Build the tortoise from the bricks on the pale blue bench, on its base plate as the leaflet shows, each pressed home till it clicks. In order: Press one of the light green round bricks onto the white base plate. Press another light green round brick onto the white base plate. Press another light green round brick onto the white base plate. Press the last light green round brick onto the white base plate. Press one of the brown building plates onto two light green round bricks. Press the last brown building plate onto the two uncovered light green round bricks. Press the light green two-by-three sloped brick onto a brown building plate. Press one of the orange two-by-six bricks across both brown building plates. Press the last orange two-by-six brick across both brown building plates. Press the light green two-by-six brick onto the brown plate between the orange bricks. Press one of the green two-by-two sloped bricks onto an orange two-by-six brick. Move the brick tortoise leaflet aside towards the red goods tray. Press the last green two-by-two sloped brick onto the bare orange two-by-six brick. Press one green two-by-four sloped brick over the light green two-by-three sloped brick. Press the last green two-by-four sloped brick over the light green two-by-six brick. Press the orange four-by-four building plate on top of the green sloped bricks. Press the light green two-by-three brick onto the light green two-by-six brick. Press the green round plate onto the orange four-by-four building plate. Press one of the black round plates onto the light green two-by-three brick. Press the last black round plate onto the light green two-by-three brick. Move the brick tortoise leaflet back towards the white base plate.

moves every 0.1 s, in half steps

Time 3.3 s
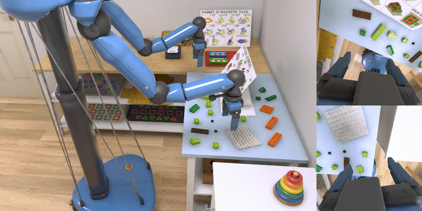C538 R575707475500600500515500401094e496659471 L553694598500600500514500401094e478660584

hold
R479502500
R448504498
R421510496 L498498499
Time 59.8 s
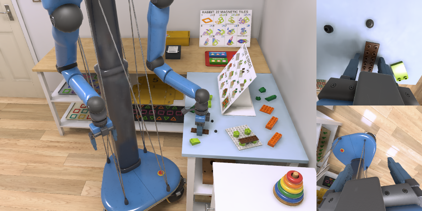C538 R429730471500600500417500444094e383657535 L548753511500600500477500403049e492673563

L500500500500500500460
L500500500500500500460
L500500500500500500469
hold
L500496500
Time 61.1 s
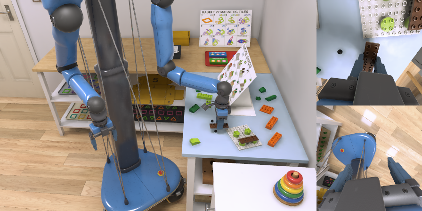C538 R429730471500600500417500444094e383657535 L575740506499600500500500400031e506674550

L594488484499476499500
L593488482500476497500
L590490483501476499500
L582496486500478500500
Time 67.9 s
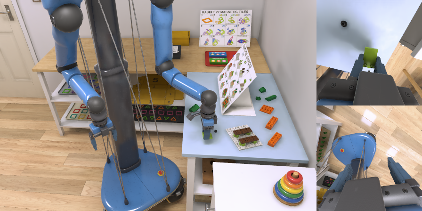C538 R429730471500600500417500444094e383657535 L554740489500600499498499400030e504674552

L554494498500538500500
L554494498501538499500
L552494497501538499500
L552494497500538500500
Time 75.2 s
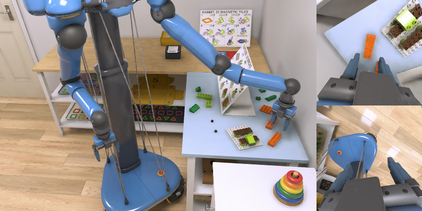C538 R429750471500600500417500444094e384676535 L641729489499600500427499569050e569659522

R500540500e500540500 L500540500e500542500
R500540500e500542500 L500540500e500542500
R500538500e500542500 L500538500e499544499
R500532500e499540501 L500530500e497546500
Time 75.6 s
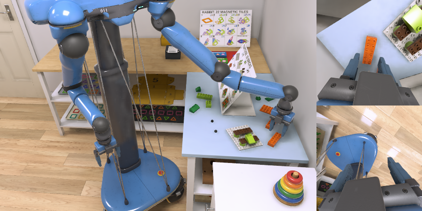C538 R429760471500600500417500444094e384686535 L641739489499600500427499569050e569668522

R500518500e499528501 L500518500e497534500
hold
hold
hold
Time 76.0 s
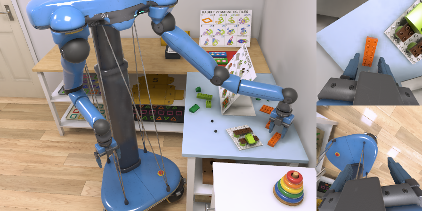C538 R429762471500600500417500444094e383689535 L641741489500600500427500569050e569673522

hold
hold
L501528501501500499500
L501552501
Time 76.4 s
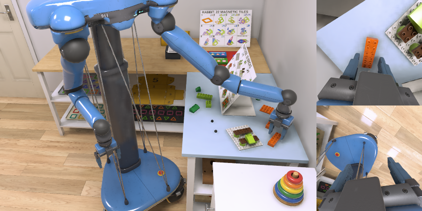C538 R429762471500600500417500444094e383689535 L641746489500600501427499569050e570672522

L500550500
L501532501
L500514500
hold
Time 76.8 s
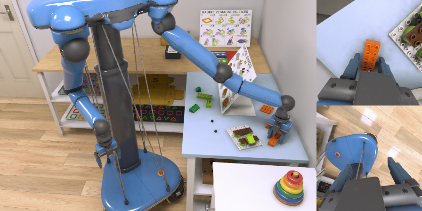C538 R429762471500600500417500444094e383689535 L641752489500600501427499569050e572668520

L499500501
L499500501500500500460
L500500500500500500460
L500500500500500500460
hold
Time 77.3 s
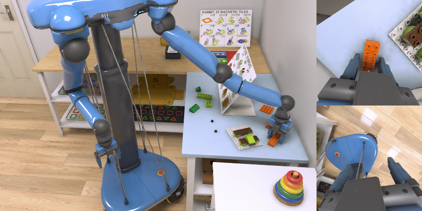C538 R429762471500600500417500444094e383689535 L641752489500600501427500569050e572669520

hold
L500500500500500500461
hold
hold
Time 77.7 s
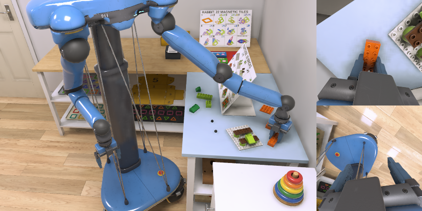C538 R429762471500600500417500444094e383689535 L641752489500600501427500569030e572668520

L500494500
L497470500500496500500
L490448502500490500500
L476448505500480500500
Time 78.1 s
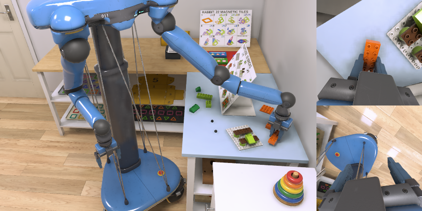C538 R429762471500600500417500444094e383689535 L640746489500600501425500566030e569673522

L465460508500468500500
L461472510499462501500
L461480507499462501500
R500500500 L461482507501462501500
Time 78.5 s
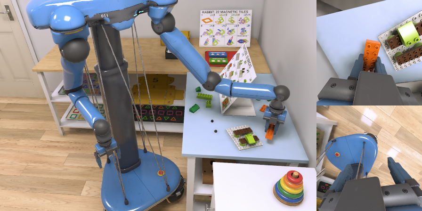C538 R429762471500600500417500444094e383689535 L632739491500600500410500544030e560683525

L459484509501462501500
L461486510500462500500
L461486510500462500500
L461486507500462503500
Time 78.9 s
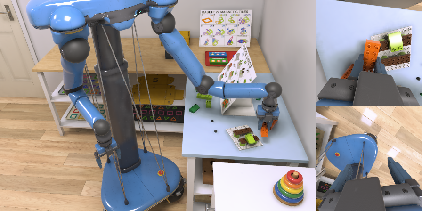C538 R429762471500600500417500444094e383689535 L624735493501600500401500517030e553689528

L461488507500462503500
L462490508500462500500
L462492508500464500500
L469504507500468500500
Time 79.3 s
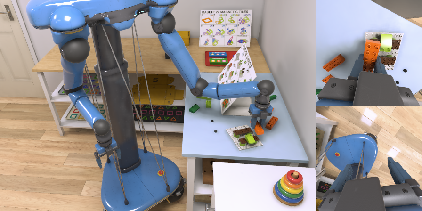C538 R429762471500600500417500444094e383689535 L615733495500600500401500488030e546694530

L476514505500476500500
L486512503500488500500
L496506502
L500502500
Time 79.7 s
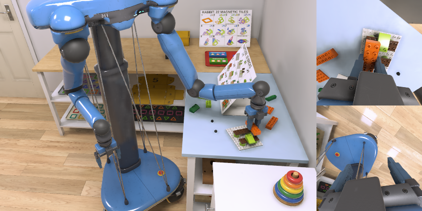C538 R429762471500600500417500444094e383689535 L612735496500600500403500477030e543696531

hold
hold
L500508500
L503518500500498500500
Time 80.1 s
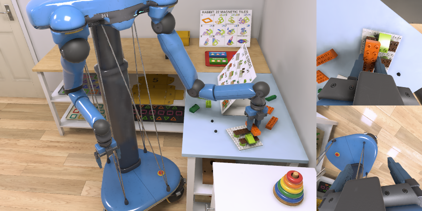C538 R429762471500600500417500444094e383689535 L612737496500600500403500477030e543696531

L503522500
L501522499
L499520499
L497516500
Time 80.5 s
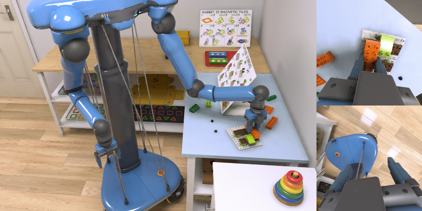C538 R429762471500600500417500444094e383689535 L612741495500600500403500476030e543696532

L499512501
L499512501
L499522501500500503500
L497534500
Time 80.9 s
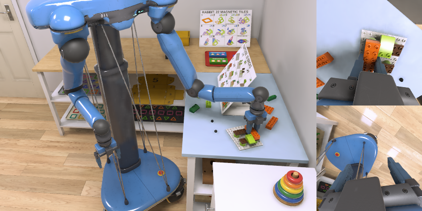C538 R429762471500600500417500444094e383689535 L612743495500600500403500476030e543696532

L497536500
hold
hold
L499516501
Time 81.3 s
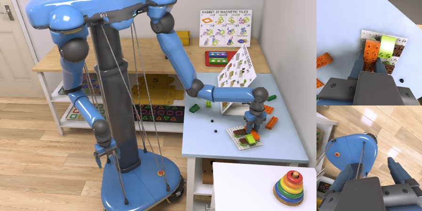C538 R429762471500600500417500444094e383689535 L612744495500600500403500476030e543696532

L499502501501500501510
L499500501501500501509
hold
L497498500
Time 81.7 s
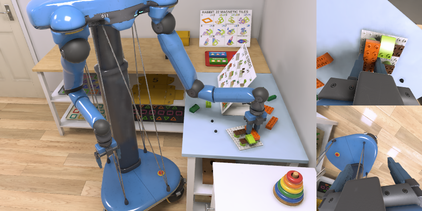C538 R429762471500600500417500444094e383689535 L612744495500600500403500476034e542696532

hold
hold
L501496501500502500500
L504474504500504500500
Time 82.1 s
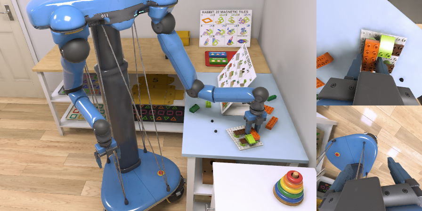C538 R429762471500600500417500444094e383689535 L612743496499600500403500477039e542696532

L510454507500508500511
L525458518503518500500
L539474528504530501500
L547486535504534501500
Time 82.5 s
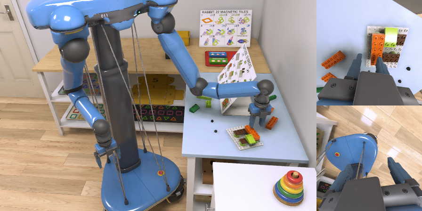C538 R429762471500600500417500444094e383689535 L618735500499600502400499493043e547694531

L549492535506534500500
L547498535506534500500
L545502534506536500500
L547504535506536497500
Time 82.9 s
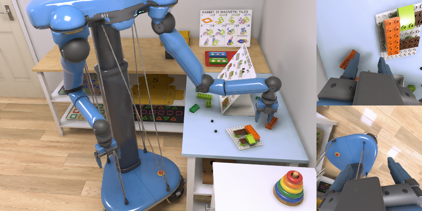C538 R429762471500600500417500444094e383689535 L629735508500600506402499520050e554689532

L548508534506534497500
L548512534506534497500
L546512532506534497500
L546516532504534498500
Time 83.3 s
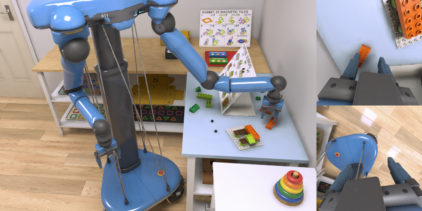C538 R429762471500600500417500444094e383689535 L638737514504599509409499542050e560685533

L546516532504536498500
L545516531504534496500
L539516528504528496500
L523508516503516497500
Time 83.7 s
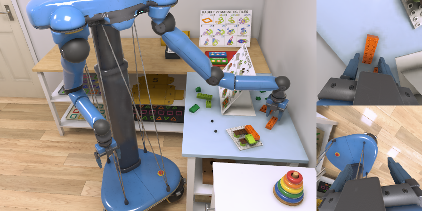C538 R429762471500600500417500444094e383689535 L649741521508599511423499564050e566681535

hold
hold
hold
L500500500
hold
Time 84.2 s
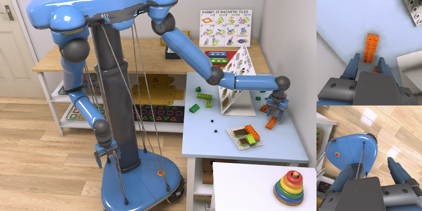C538 R429762471500600500417500444094e383689535 L649741521509599511424499565050e566680535

L500514500
L497538500
L497548500
L499540501
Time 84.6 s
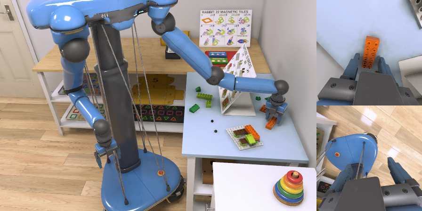C538 R429762471500600500417500444094e383689535 L648747521509599511424499564050e567680535

L500522500
hold
L499502499
L499500501500500500460
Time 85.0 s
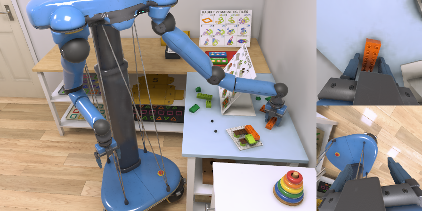C538 R429762471500600500417500444094e383689535 L649751521509599511424499564050e567680535

L499500501500500500460
L500500500500500500460
hold
hold
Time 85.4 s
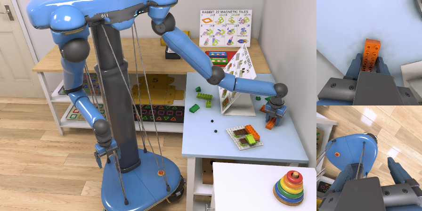C538 R429762471500600500417500444094e383689535 L649751521509599511424499564035e567680535

L500498500500500500465
hold
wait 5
R500496500 L500496500
R500484500e500482500 L500484500e500484500
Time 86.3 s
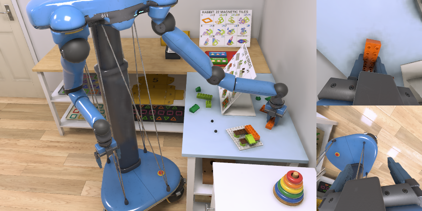C538 R429762471500600500417500444094e383689535 L649751521509599511423499564030e567680535

R500468500e500466500 L499466501e499466501
R500454500e500456500 L500452500e499458501
R499446501e499456501 L497448500e497460500
R499452501e499458501 L500452500e499460501
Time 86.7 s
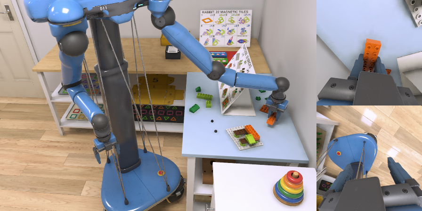C538 R429754471500600500417500444094e383681535 L649743521509599511423499564030e567672535

R500460500e500460500 L500458500e500460500
R501462499e501460499 L500462500e500460500
R500464500e501460499 L500464500e500458500
R500474500e501460499 L500472500e503456500
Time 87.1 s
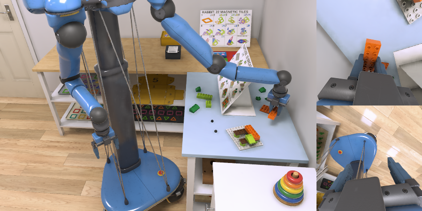C538 R429744471500600500417500444094e383672535 L648733521509599511424499564030e567663535

R500486500
hold
hold
hold
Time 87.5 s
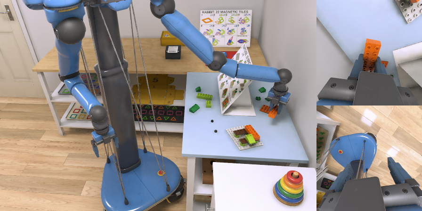C538 R429742471500600500417500444094e383669535 L649731521509599511423499564030e567659535

hold
L476498488500488500500
L452498475500476500500
L439498465500468500500
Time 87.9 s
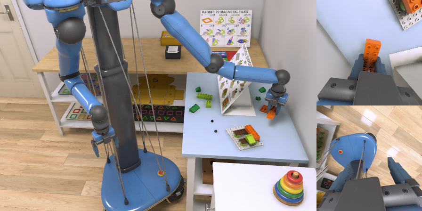C538 R429742471500600500417500444094e383669535 L644731519508599512418500557030e563663534

L435496464500466500500
L434498463500466500500
R500500500 L434500463500466500500
L435500464499466501500
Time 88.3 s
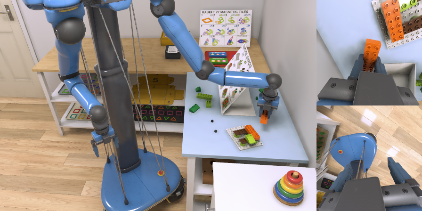C538 R429742471500600500417500444094e383669535 L629731511505599514406500534030e552671532

L435500464499466501500
L435500464500466500500
L435500464501466501500
L435500464500466503500
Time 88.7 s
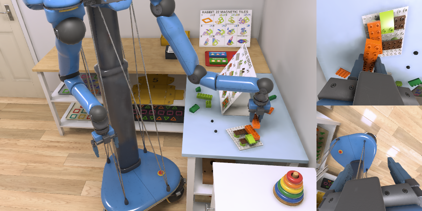C538 R429742471500600500417500444094e383669535 L615731503501599515400500509030e543676531

L435500461499466501500
L435502461500468500500
L438506464500468500500
L452516475499474501500
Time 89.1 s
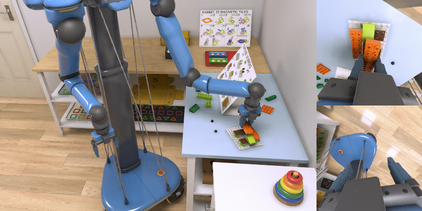C538 R429742471500600500417500444094e383669535 L600731495498599514401500484030e535679531

L471522484499484501500
L487518493
L496508499500498500500
L499502499
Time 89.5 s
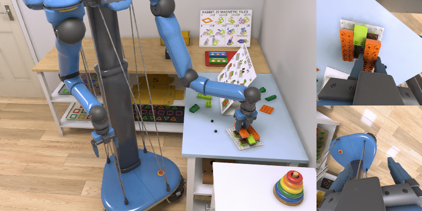C538 R429742471500600500417500444094e383669535 L596735493496599514403499476030e533679531

hold
hold
hold
L501508499
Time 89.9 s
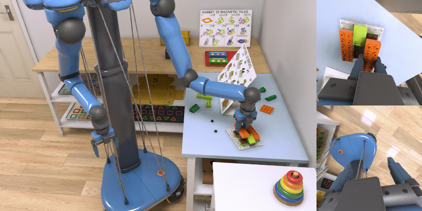C538 R429742471500600500417500444094e383669535 L596735492496599514403500476030e533679531

L500516497
L500520497
L500520500
L500518500
